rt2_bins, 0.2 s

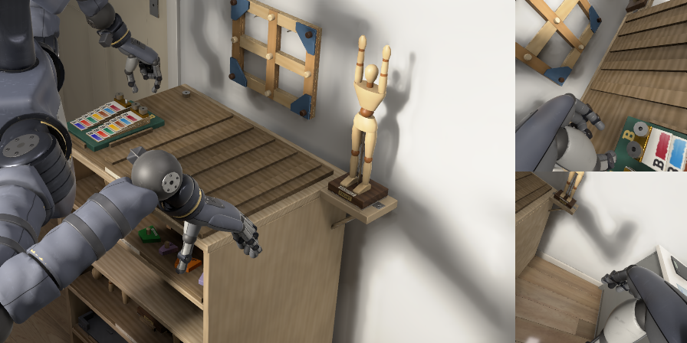R 341 -360 257, 0 0 -100, 94 34 0, 96, tips 15 -12 123, 21 106 124, 4 106 125, -13 107 122, -28 104 102. L 335 566 107, 0 0 -100, -99 15 0, 20, tips 15 -23 124, 15 -71 125, 6 -44 74, -10 -40 66, -21 -39 59. Base. Camera 126 -1454 1109, 21 82 -53, 97 -23 4

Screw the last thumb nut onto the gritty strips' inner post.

0 128 128 128 128 128 128 0 128 128 128 128 128 128 128 128 128 128 128 128 128 128 128 148 145 126 128 128 175 202 128 128 128 128 128 128 128 128 128 128 128 128 128 128 128 128 128 128
